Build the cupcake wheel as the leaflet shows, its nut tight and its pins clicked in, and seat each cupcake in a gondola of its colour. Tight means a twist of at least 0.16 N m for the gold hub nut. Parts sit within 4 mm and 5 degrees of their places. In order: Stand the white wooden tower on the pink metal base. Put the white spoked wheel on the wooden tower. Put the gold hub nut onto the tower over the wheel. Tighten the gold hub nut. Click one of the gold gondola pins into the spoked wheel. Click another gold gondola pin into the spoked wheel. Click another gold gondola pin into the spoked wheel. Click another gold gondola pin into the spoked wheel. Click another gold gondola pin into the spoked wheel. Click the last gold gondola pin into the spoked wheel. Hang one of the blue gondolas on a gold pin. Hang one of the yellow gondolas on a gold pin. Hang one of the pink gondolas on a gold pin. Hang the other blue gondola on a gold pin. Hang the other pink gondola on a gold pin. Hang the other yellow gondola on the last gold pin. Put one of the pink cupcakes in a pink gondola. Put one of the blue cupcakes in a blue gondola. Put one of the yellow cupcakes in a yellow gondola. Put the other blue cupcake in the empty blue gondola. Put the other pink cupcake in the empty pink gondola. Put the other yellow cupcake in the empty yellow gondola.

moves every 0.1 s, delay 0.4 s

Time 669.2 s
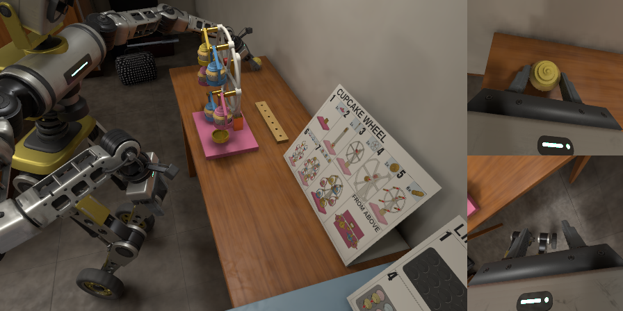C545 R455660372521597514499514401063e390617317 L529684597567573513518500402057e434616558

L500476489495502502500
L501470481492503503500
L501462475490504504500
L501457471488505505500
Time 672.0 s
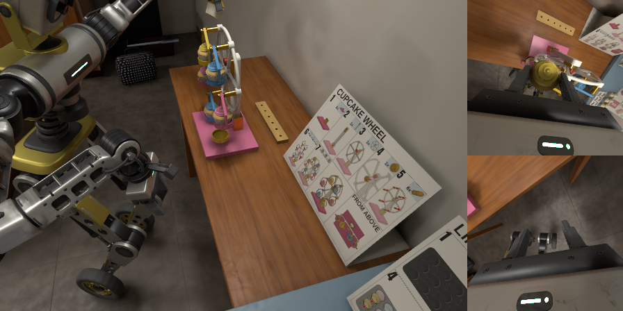C545 R455660372521597514499514401063e390617317 L485593511519597483536477409057e431584558

L468494467507496505500
L463496461509496505500e507478487
L464502461509496504500e502471486
L468510461509497502500e501471484
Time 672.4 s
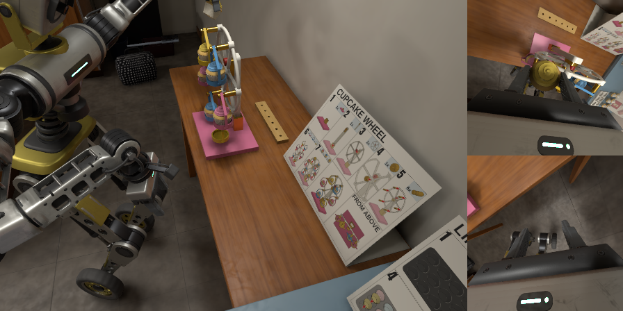C545 R455660372521597514499514401063e390617317 L482593508516597484537479410057e432583557

L471518461508498500500e505476482
L477527463508498497500
L484534466507500495500
L490540469506502493500
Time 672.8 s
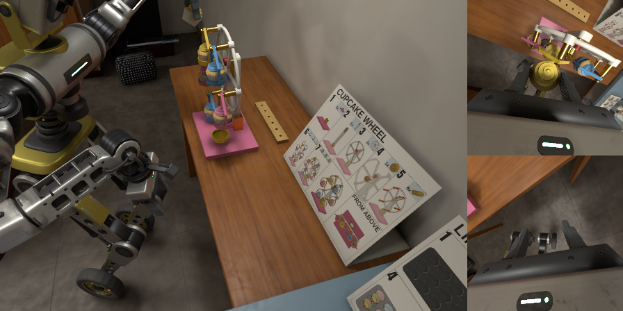C545 R455660372521597514499514401063e390617317 L465594489513599501543496410057e434571550

L495544472505502491500
L500547476505503490500e517493473
L504549480504504489500e519496471
L507549482503505489500e524505468
